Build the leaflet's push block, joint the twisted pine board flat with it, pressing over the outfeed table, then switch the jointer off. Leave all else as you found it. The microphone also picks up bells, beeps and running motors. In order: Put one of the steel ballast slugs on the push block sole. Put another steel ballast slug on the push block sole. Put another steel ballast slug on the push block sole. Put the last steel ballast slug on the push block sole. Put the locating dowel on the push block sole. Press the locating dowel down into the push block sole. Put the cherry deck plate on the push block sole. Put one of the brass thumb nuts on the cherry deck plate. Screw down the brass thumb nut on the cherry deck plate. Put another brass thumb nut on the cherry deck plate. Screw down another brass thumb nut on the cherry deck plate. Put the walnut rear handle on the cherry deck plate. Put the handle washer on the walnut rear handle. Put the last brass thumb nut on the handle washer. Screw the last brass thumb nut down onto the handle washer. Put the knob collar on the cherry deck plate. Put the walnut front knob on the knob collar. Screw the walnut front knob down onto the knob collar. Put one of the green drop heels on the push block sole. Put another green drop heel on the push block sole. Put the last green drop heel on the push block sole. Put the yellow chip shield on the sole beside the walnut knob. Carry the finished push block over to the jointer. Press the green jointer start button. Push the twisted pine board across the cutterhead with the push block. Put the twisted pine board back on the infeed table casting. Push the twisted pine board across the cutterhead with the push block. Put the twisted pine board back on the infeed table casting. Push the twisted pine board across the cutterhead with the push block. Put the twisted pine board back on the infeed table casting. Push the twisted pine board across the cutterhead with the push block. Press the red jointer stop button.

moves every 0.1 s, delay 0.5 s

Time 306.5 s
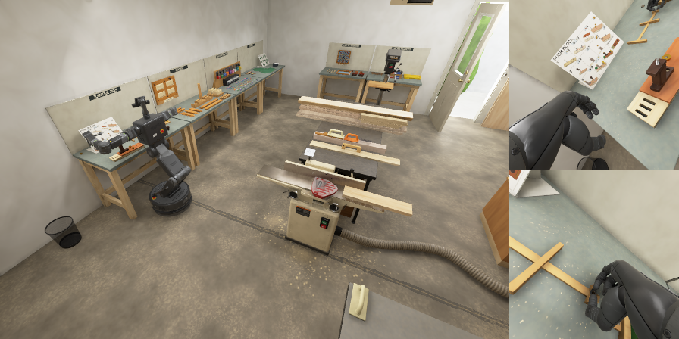C536 R137853965496600502411496545003t518533606i519560608m506544565r490541559l479541553e237786955 L088803766500600500557500418040t515481624i524426625m506426625r490460566l479461559e160763697

R495491467500491500500
R495490460500489500500
R494488455500487500500
R495488454500487500500
R495488453500487500500
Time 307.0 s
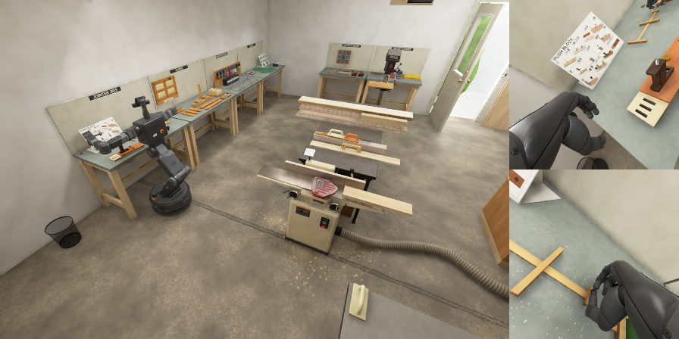C536 R137849963496600502410496544003t518533606i518560608m506544566r490542559l479541554e238784955 L088803766500600500557500418040t515481624i524426625m506426625r490460566l479461559e160763697

R494488453500487500500
R494488452499487500500e484499500
R494488453499487499500
R494488454500487499500
R495488455500488500500
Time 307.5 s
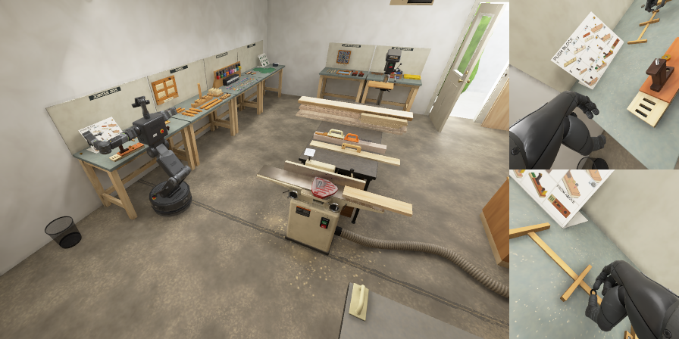C536 R134844942496600502403495525003t518533606i518560608m506544567r490542560l479540554e236785955 L088803766500600500557500418040t515481624i524426625m506426625r490460566l479461559e160763697

R495489455499488500500
R495488454499487500500
R494488454500487500500
R494488454500487500500e470499493
R494488454500487500500e468498491
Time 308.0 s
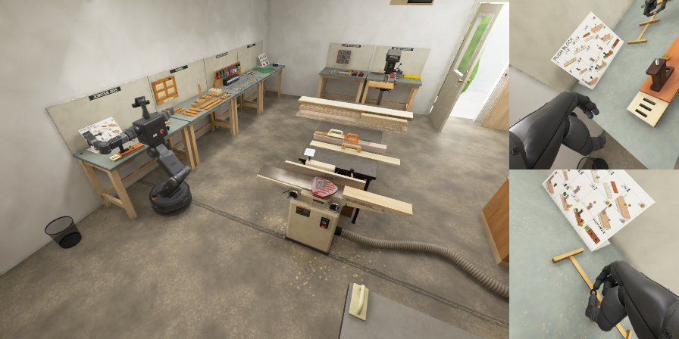C536 R131838918496600501400496502003t518533606i518560608m506544567r490542560l479540554e227785955 L088803766500600500557500418040t515481624i524426625m506426625r490460566l479461559e160763697

R495488455499488500500e469499490
R495488455499488500500e467499487
R495488455500487500500
R495487454500487500500
R495488454500487500500
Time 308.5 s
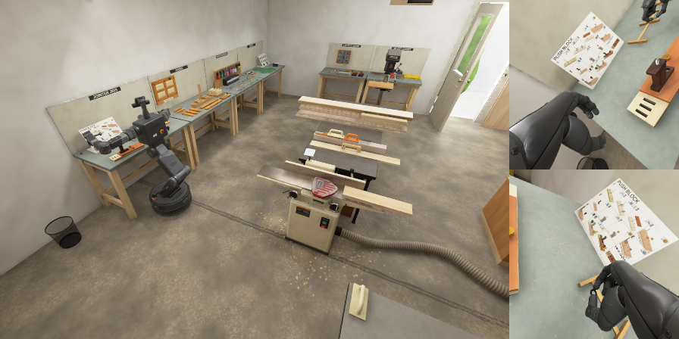C536 R128832894496600500402496480003t518533606i518560608m506544567r490542560l479540554e214786953 L088803766500600500557500418040t515481624i524426625m506426625r490460566l479461559e160763697

R495488454499487500500
R495488455499488500500
R495487456500488501500
R495487455500488501500e467491473
R495487454500487500500
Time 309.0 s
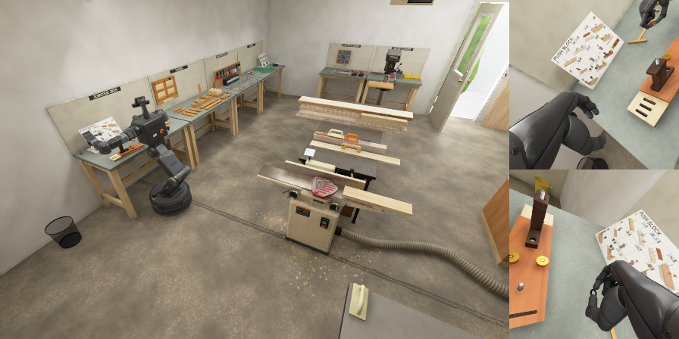C536 R124826871496600499409496459003t518533606i518560608m506544567r490542560l479540554e197785946 L088804766500600500557500418040t515481624i524426625m506426625r490460566l479461559e160763697

R495488453499487500500
R495488454499487500500
R495488454499487500500
R495487455500488500500
R495488456500488501500
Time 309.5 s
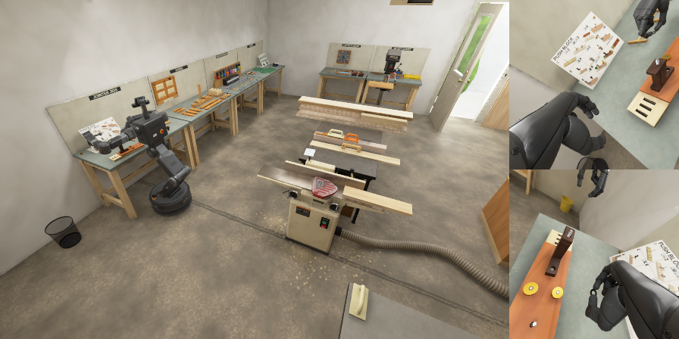C536 R121820847496600498420496440003t518533606i518560608m506544567r490542560l479540554e180784934 L088804766500600500557500418040t515481624i524426625m506426625r490460566l479461559e160763697

R496489464500490501500
R498492474499492500500
R499495486
hold
R500499501500500501500
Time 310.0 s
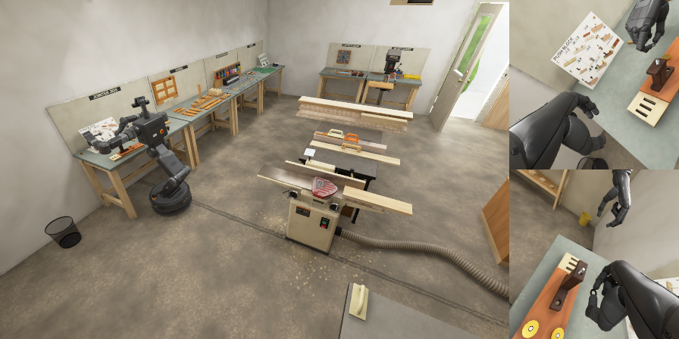C536 R118814823498600497435496424003t518533606i518560608m506544567r490542560l479540554e165780918 L088804766500600500557500418040t515481624i524426625m506426625r490460566l479461559e160763697

hold
hold
R502500500
R503501499501500499500
R505503499
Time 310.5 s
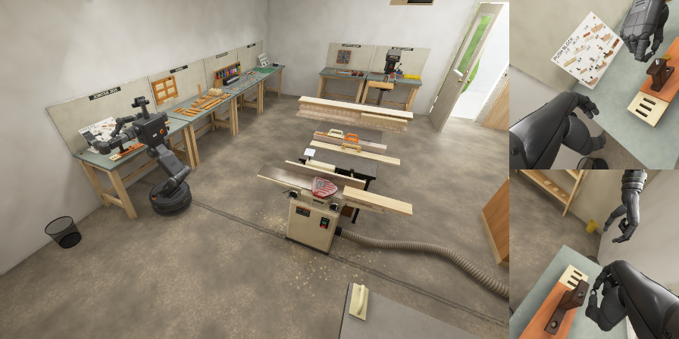C536 R117812814498600497443496418003t518533606i518560608m506544567r490542560l479540554e160778908 L088803766500600500557500418040t515481624i524426625m506426625r490460566l479461559e160763697

R505503499501500499500
R505503499501500499500
R505503498501500499500
R505503498502500499500
R504504499
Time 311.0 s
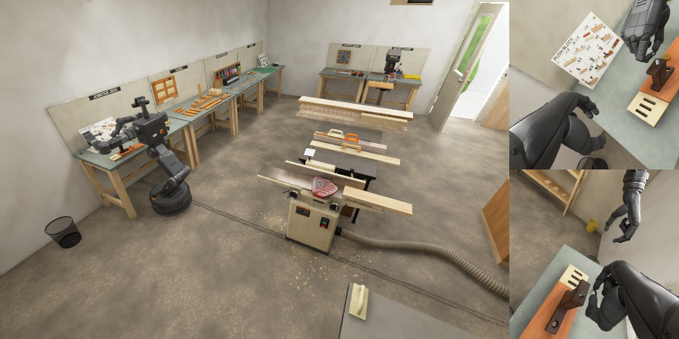C536 R117812813498600498443497418003t518533606i518560608m506544567r490542560l479540554e160778907 L088804766500600500557500418040t515481624i524426625m506426625r490460566l479461559e160763697

R502504500e499498498
R501505501
R500503502
R500503502
R501502501
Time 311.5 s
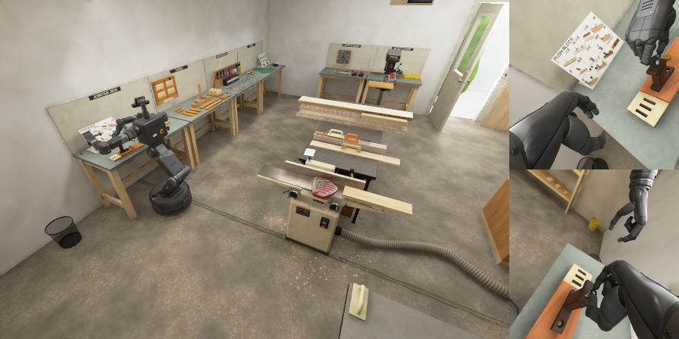C536 R120814812500600500443500418003t518533606i518560608m506544567r490542560l479540554e159779906 L088803766500600500557500418040t515481624i524426625m506426625r490460566l479461559e160763697

R501499501i500497500m500500501
hold
hold
hold
hold
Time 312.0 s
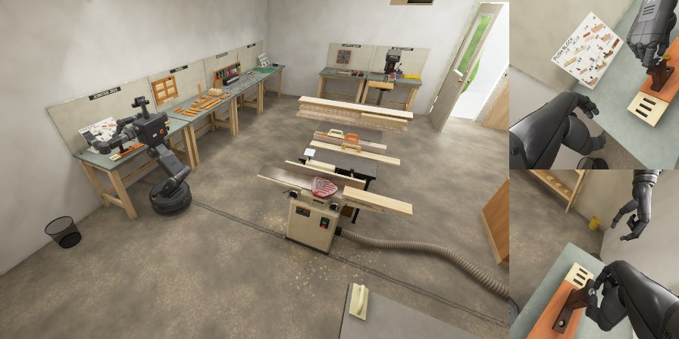C536 R120817812500600500443500418003t517534606i518559607m506544567r490542560l479540554e159779906 L088803766500600500557500418040t515481624i524426625m506426625r490460566l479461559e160763697

hold
hold
R500499501
R500497501
R501495501
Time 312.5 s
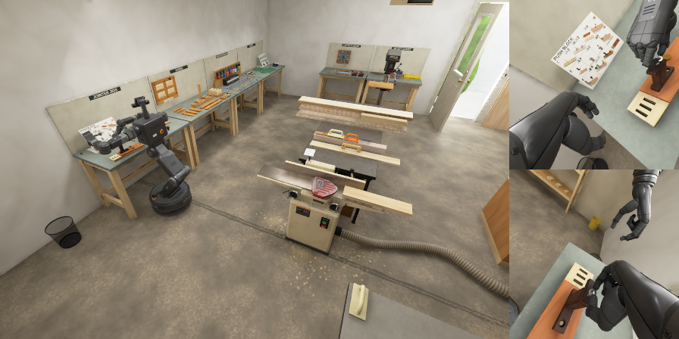C536 R120816812500600500443500418003t517534606i518559608m506543568r490542560l479540554e159779906 L088804766500600500557500418040t515481624i524426625m506426625r490460566l479461559e160763697

R501494501
R501494501
R500495501
hold
Ri500497498
Ri501497498
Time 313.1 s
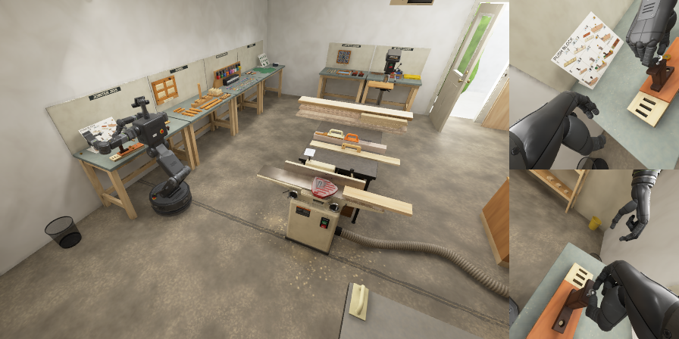C536 R120815812500600500443500418003t517534606i518559608m506543568r490542560l479540554e159778906 L088803766500600500557500418040t515481624i524426625m506426625r490460566l479461559e160763697

Rm500501499
Rr500500499
R501500501498500498500
R500500501494500496500
R499500502490500494500
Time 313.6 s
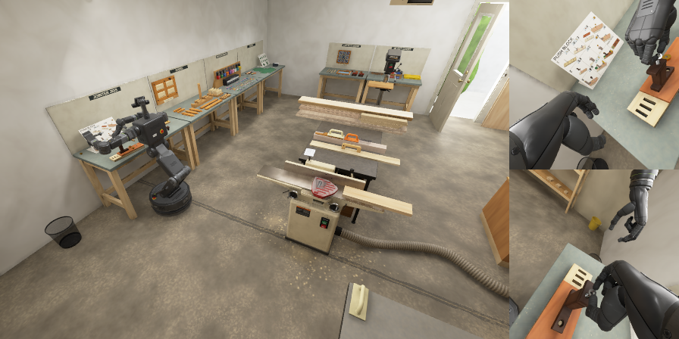C536 R120814812500600500443500418003t517534606i518559608m506543568r490542560l479540554e159777906 L088804766500600500557500418040t515481624i524426625m506426625r490460566l479461559e160763697

R499500503489500493500
R499501503489500492500t500502499i500497498m500500499l500500499
R499501502490500492500r500500499
R500501501490500493500
R500501502490500493500
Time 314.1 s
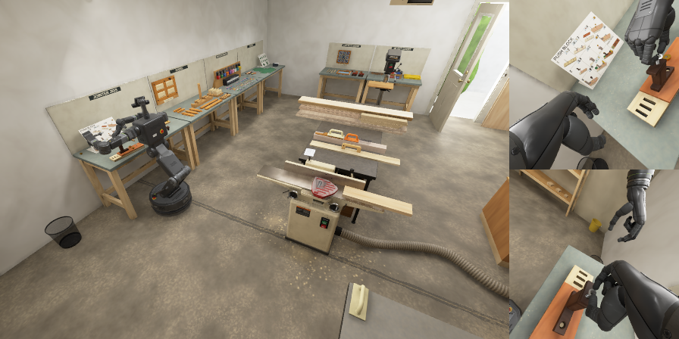C536 R120814812503600495443498418003t518534606i519559608m506544567r490542560l479540554e159779907 L088804766500600500557500418040t515481624i524426625m506426625r490460566l479461559e160763697

R500501502489500493500
R499501502490500493500
R499502502492500495500
R500502501
R501502501
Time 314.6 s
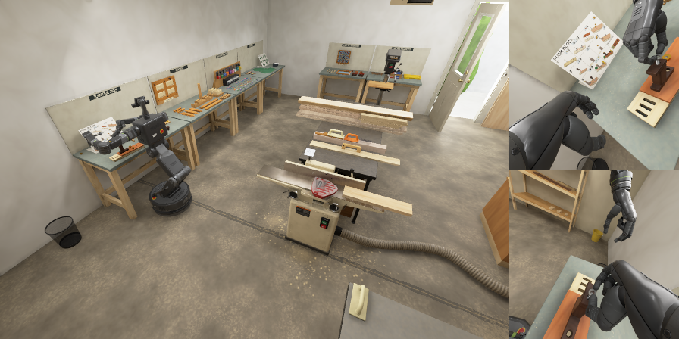C536 R120815812516596477442490419003t518534606i518559608m506544566r490542559l479540553e162787910 L088804766500600500557500418040t515481624i524426625m506426625r490460566l479461559e160763697

hold
hold
hold
hold
R500500501
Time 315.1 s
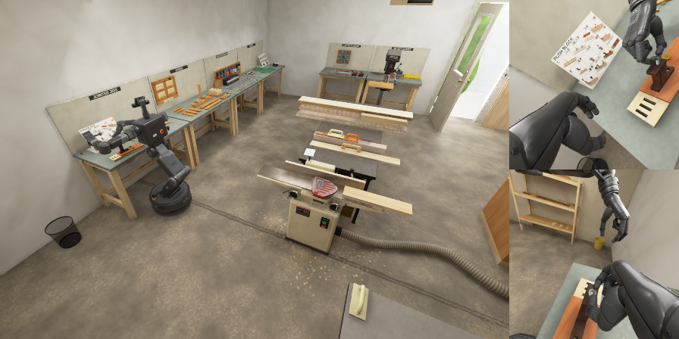C536 R119816812523591465441485421003t518533606i518559608m506544566r490541559l479540553e165795911 L088804766500600500557500418040t515481624i524426625m506426625r490460566l479461559e160763697

hold
hold
R501500500
hold
hold
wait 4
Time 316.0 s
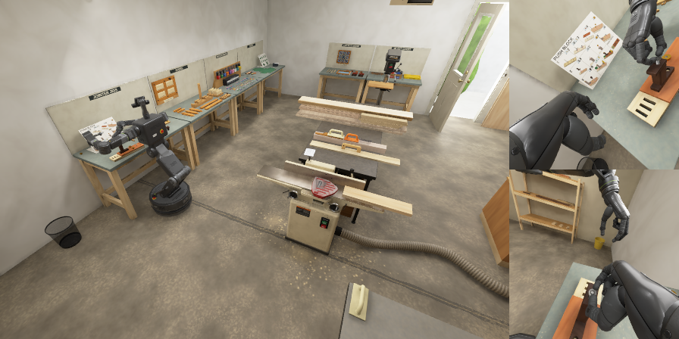C536 R119816812523591465441485421003t518533606i518559608m506544566r490541559l479540553e165795911 L088804766500600500557500418040t515481624i524426625m506426625r490460566l479461559e160763697

hold
hold
R501499502
hold
R500500501
R500501501
R500502501
hold
R501502501
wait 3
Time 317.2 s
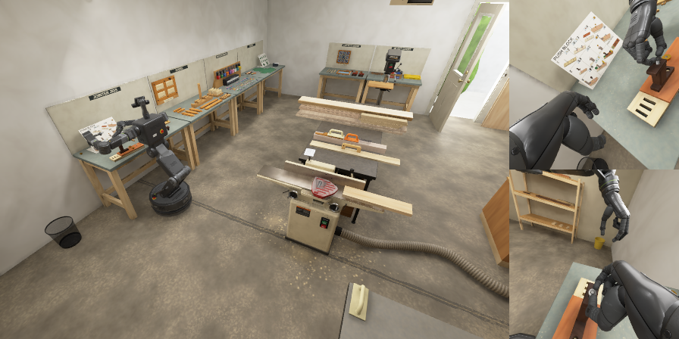C536 R119817812523591465441485421003t518533606i518559608m506544566r490541559l479540553e166795911 L088804766500600500557500418040t515481624i524426625m506426625r490460566l479461559e160763697

R501501501
R501503501
Rt500501500i500499500
Rt500499500i500501500
Rt500498500i500502500
Rt500497500i500503500
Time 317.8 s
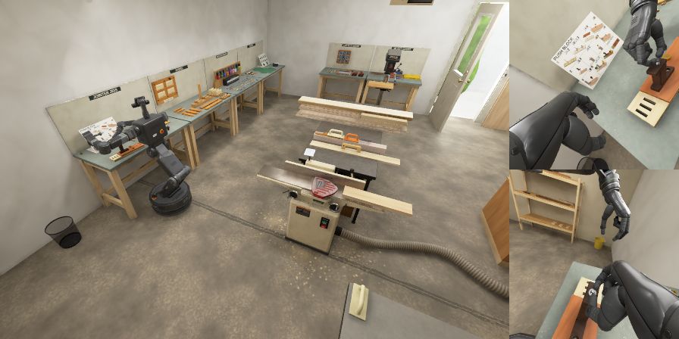C536 R119818812523591465441485421003t518534606i518559608m506544566r490541559l479540553e166796911 L088804766500600500557500418040t515481624i524426625m506426625r490460566l479461559e160763697

Rt500499500m500499503r500500502l500500502
Ri500502500m500499505r500498503l500499504
Rm500500506r500498504
Rm500500505r500498503l501499504
Rr500500502l500500502
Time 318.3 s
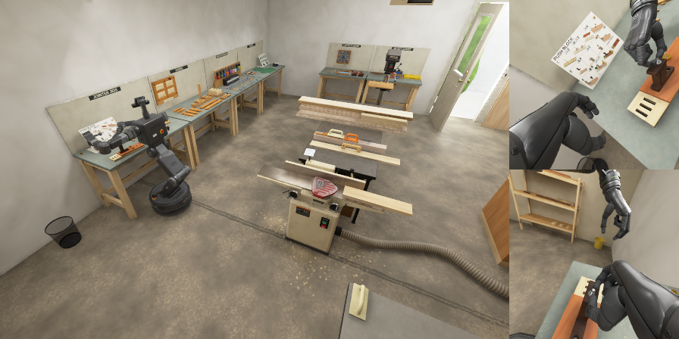C536 R119819812523591465441485421004t518533606i518559608m506544566r490541559l479540553e166796911 L088804766500600500557500418040t515481624i524426625m506426625r490460566l479461559e160763697

Rr500500502l500500502
R500497501m500500501l500500501
R500493501r500500502
R501485501r500501501
R501479501r500501501
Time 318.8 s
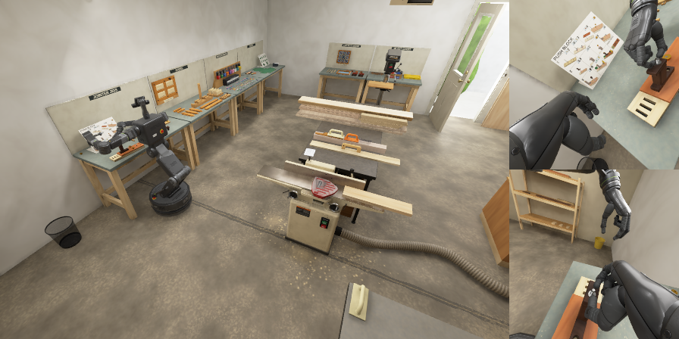C536 R119819812523591465441485421006t518532606i518562608m506544572r490539563l478539557e166796911 L088804766500600500557500418040t515481624i524426625m506426625r490460566l479461559e160763697

R501477501
R501480500
R501488500
hold
hold
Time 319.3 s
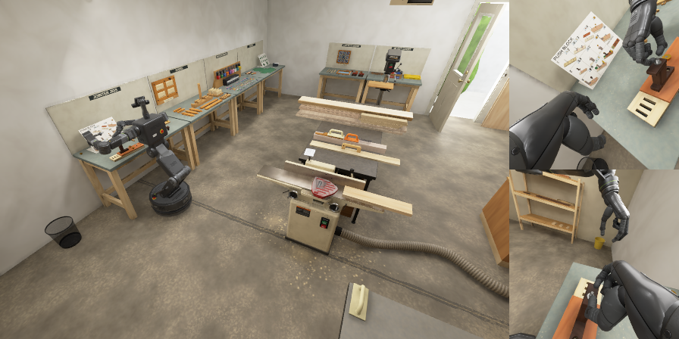C536 R119815812523591465441485421006t518532606i518562608m506543574r490540566l478539559e165795911 L088804766500600500557500418040t515481624i524426625m506426625r490460566l479461559e160763697

hold
R505499511501502500500e504496510
R510498523502504500500e510495522
R517497538502506501500e519495535
R522497547503508502500
R524497552504509502500
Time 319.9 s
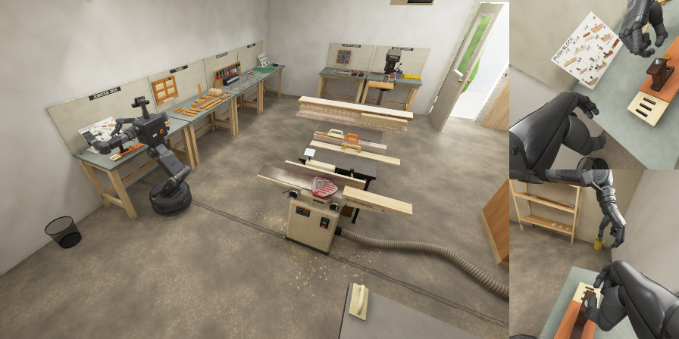C536 R119809812523591465441485421006t518532606i518562608m506543574r490540566l478539559e164791911 L088804766500600500557500418040t515481624i524426625m506426625r490460566l479461559e160763697

R524497552504509501500
R524497553504509501500
R524497553504509501500
R524497553505509501500
R524497553505509501500
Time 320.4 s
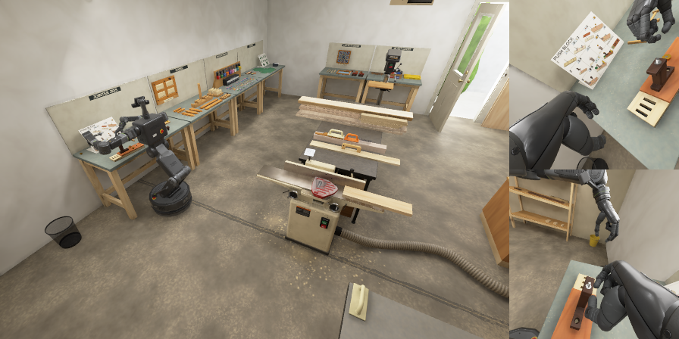C536 R125808825519592466435486425006t518532606i518562608m506543574r490540566l478539559e172789923 L088804766500600500557500418040t515481624i524426625m506426625r490460566l479461559e160763697

R524497552504509501500e551489529
R523497551504509501500e553488525
R523497552504509502500e557488521
R523497551504509502500e559488516
R523498552504509501500
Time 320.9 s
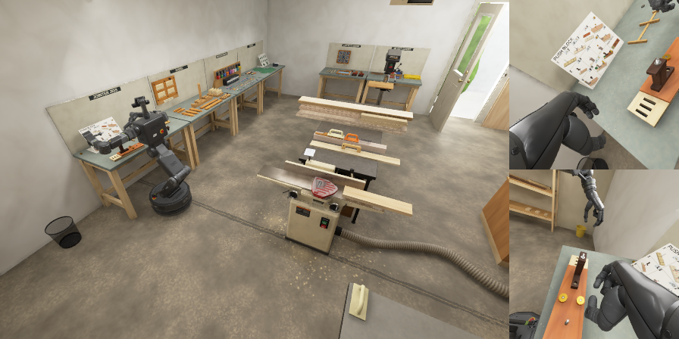C536 R137807851511595471424489436006t518532606i518562608m506543574r490540566l478539559e193787943 L088803766500600500557500418040t515481624i524426625m506426625r490460566l479461559e160763697

R523497552504509500500
R523498552505509499500
R523498551505509499500
R522497551505509499500
R522497552504509499500
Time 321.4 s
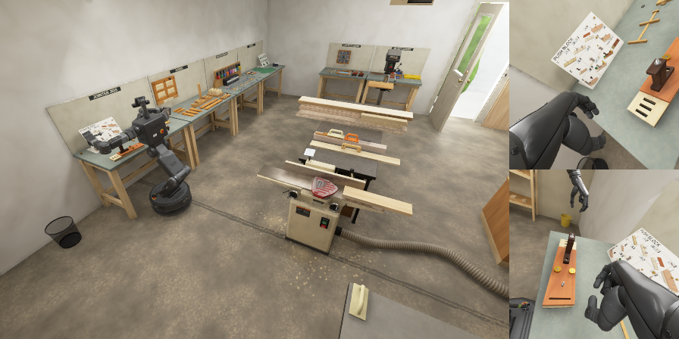C536 R149806877504597476414491449006t518532606i518562608m506543574r490540566l478539559e221782955 L088803766500600500557500418040t515481624i524426625m506426625r490460566l479461559e160763697

R522498551504509499500
R522498552504510499500
R522498553505510499500
R522497553505510499500
R522497553505509500500
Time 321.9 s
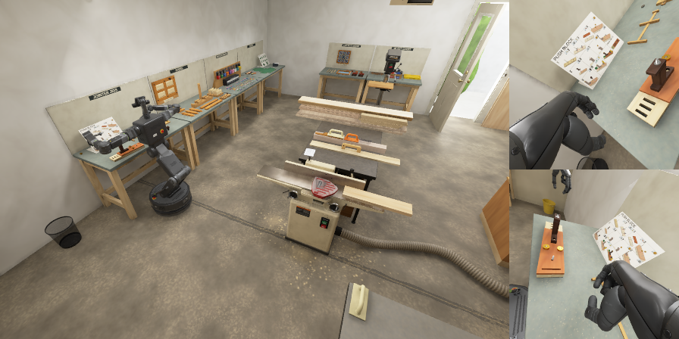C536 R161805903501599484407494463006t518532606i518562608m506543574r490540566l478539559e251774955 L088803766500600500557500418040t515481624i524426625m506426625r490460566l479461559e160763697

R522498552504509500500e526490484
R522498552504510499500e522494486
R521498550504509499500
R517498542504508499500
R512499530503506499500
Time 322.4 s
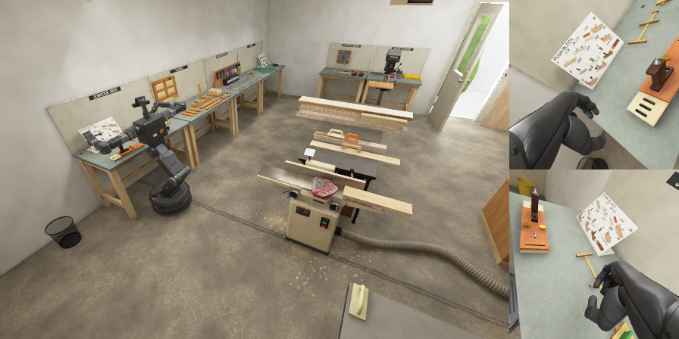C536 R173804929500600491402498479006t518532606i518562608m506543574r490540566l478539559e273765947 L088803766500600500557500418040t515481624i524426625m506426625r490460566l479461559e160763697

R506499517
hold
hold
hold
hold
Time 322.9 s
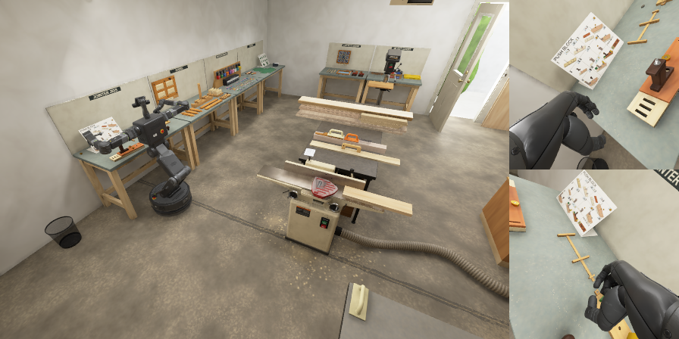C536 R184803952499600497400499493006t518532606i518562608m506543574r490540566l478539559e283760941 L088803766500600500557500418040t515481624i524426625m506426625r490460566l479461559e160763697

R498500500
R497501500
hold
R498500500
hold
hold
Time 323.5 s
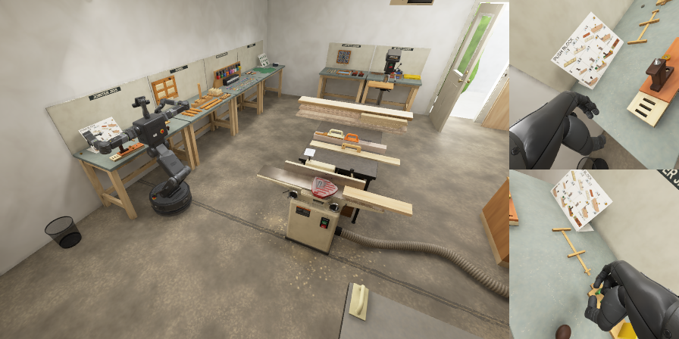C536 R186802958500600499400500497006t518532606i518562608m506543574r490540566l478539559e284760940 L088803766500600500557500418040t515481624i524426625m506426625r490460566l479461559e160763697

hold
B500501497
B502505487
B505512471
B508519455
B510524443
B511526435
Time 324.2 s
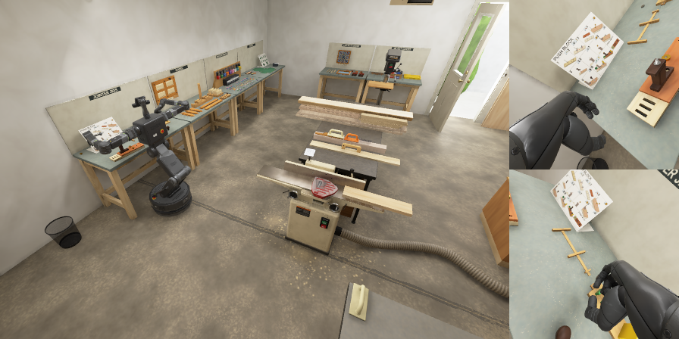C536 R186803958500600499400500497006t518532606i518562608m506543574r490540566l478539559e284760940 L088803766500600500557500418040t515481624i524426625m506426625r490460566l479461559e160763697

B512528431
B513528430
B512526435
B510523442
B508520452
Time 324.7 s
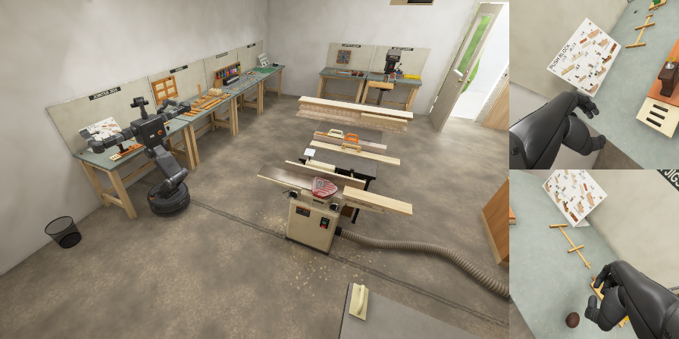C536 R197803955500600499400500509006t518532606i518562608m506543574r490540566l478539559e291760926 L076803777500600500546500411040t515481624i524426625m506426625r490460566l479461559e138763700

B506514466
B503507483
hold
hold
hold
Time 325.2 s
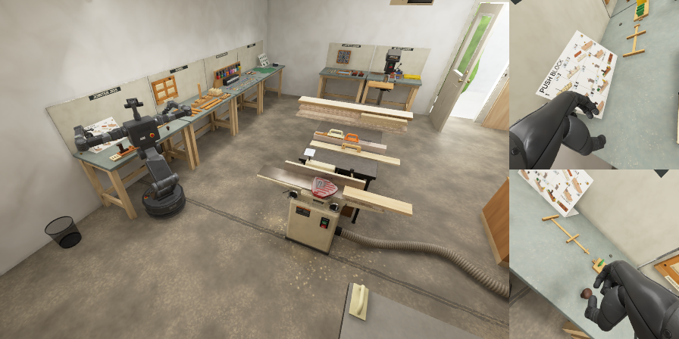C536 R216803946500600499406500534006t518532606i518562608m506543574r490540566l478539559e301760894 L056804803500600500523500403040t515481624i524426625m506426625r490460566l479461559e098763713

hold
hold
hold
hold
hold
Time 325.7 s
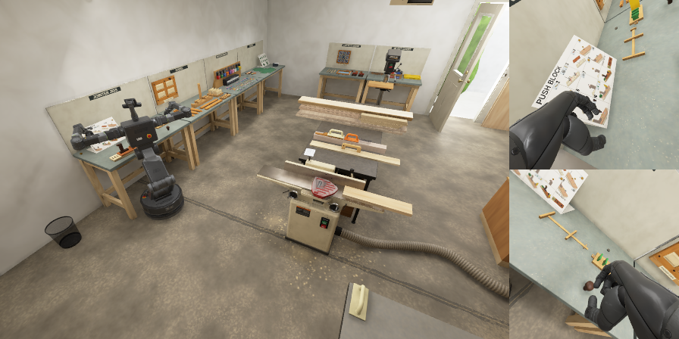C536 R221803943499600499408500540006t518532606i518562608m506543574r490540566l478539559e303760886 L052803810500600500517500401040t515481624i524426625m506426625r490460566l479461559e088763718

L498500501t500499500
L489506502500499500500t500496500i500501500m500501500
L478514503500497500500t500492498i500504499m500503499r500500498l500500499
L465523505500496500500t500499500i500501500m500501500r500500499l501500500
L455528506500495500500t500502500
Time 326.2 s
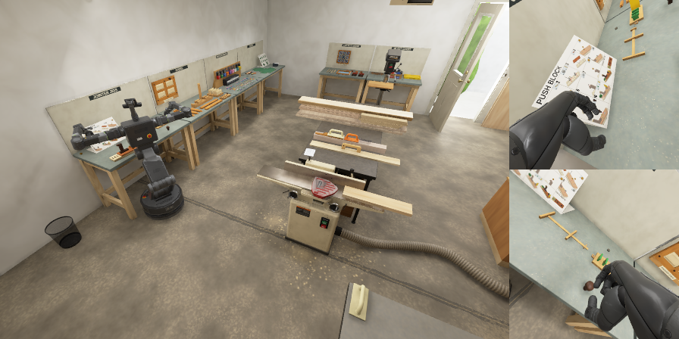C536 R221803943500600499408500539006t518532606i518562608m506543574r490540566l478539559e303760886 L052803810500600500517500401040t515481624i524426625m506426625r490460566l479461559e088763718

L450530506500494500500r500500501l500500501
L449531506500493500500
L451530506500494501500
L452530505500494501500
L451530505500494501500
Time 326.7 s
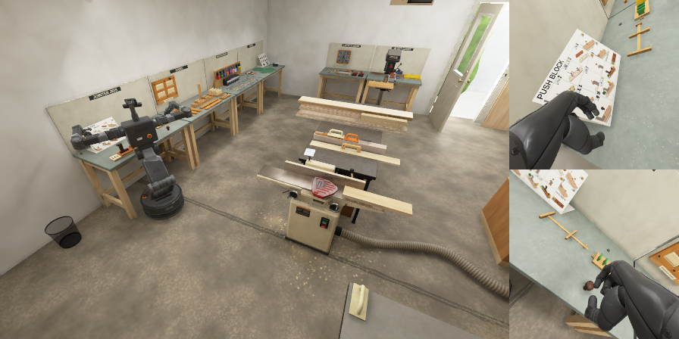C536 R221803943499600499408500539006t518532606i518562608m506543574r490540566l478539559e303760886 L044808811500600500520500402032t515475624i524429625m506428625r490460565l479461559e085764720

L450531506500493501500
L450532507500494501500
L452530506500494501500
L459525505500495501500
L469518504500496501500
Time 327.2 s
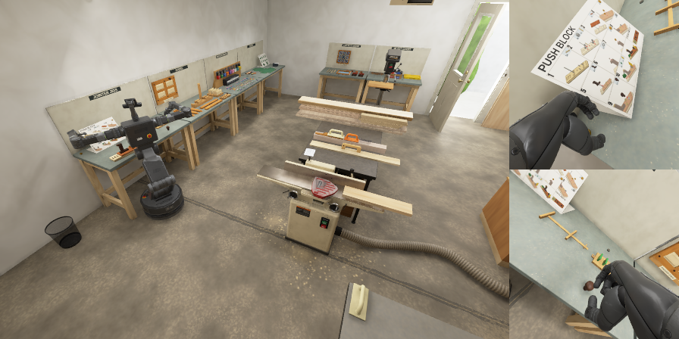C536 R221803943500600499408500539006t518532606i518562608m506543574r490540566l478539559e303760886 L022822814501600500529500404037t515479624i524427625m506427625r490460566l478461560e075769733

L483509503
L494503501
hold
hold
hold
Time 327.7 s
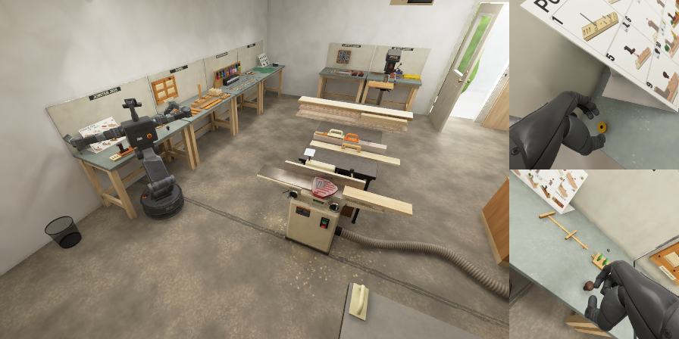C536 R221803943500600499408500539006t518532606i518562608m506543574r490540566l478539559e303760886 L000839817501600500540500408037t515479624i524427625m506427625r490460566l478461560e066778751

L501504501499499500500
L503510502
L504516503
L503518503
L502518502
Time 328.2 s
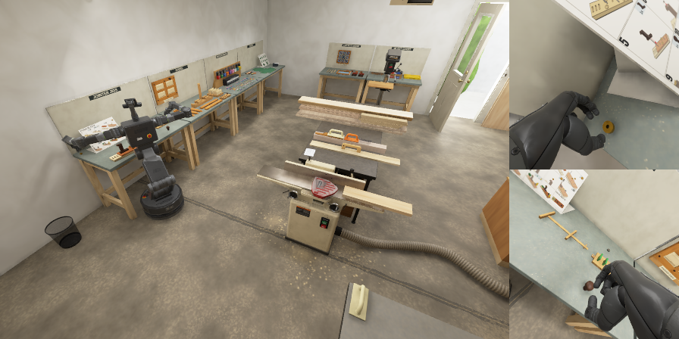C536 R221803943500600499408500539006t518532606i518562608m506543574r490540566l478539559e303760886 L000841817500600500541500409037t515479624i524427625m506427625r490460566l478461560e065781756

L501515501
L501511501e499500503
L500507501e499498503
Le500500501
L500500500
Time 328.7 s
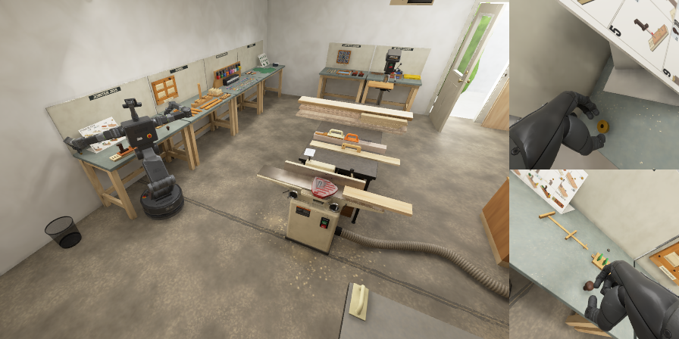C536 R221803943500600499408500539006t518532606i518562608m506543574r490540566l478539559e303760886 L000847818500600499542499409037t515479624i524427625m506427625r490460566l478461560e065782757

hold
Lt500497500i500503500m500502500
Lt500495500i500505500m500505500
Li500505500
Lt500496500i500505500m500505500
